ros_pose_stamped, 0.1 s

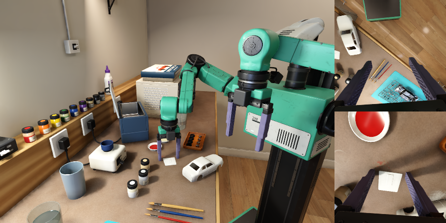R 412 -259 12, 0 0 -100, -94 33 0, 66. L 385 57 239, 0 0 -100, 0 100 0, 80. Camera 790 329 483, -50 -79 -36, -85 53 0
right_pose: {position: {x: 0.4121, y: -0.2586, z: 0.0122}, orientation: {x: -0.580, y: 0.815, z: 0.000, w: 0.003}}
right_gripper: {position: 0.0657}
left_pose: {position: {x: 0.3854, y: 0.0570, z: 0.2389}, orientation: {x: 0.001, y: -1.000, z: 0.000, w: 0.001}}
left_gripper: {position: 0.0800}

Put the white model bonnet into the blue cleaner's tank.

right_pose: {position: {x: 0.4114, y: -0.2577, z: 0.0197}, orientation: {x: -0.604, y: 0.797, z: 0.001, w: 0.002}}
right_gripper: {position: 0.0661}
left_pose: {position: {x: 0.3849, y: 0.0570, z: 0.2392}, orientation: {x: 0.001, y: -1.000, z: 0.000, w: 0.001}}
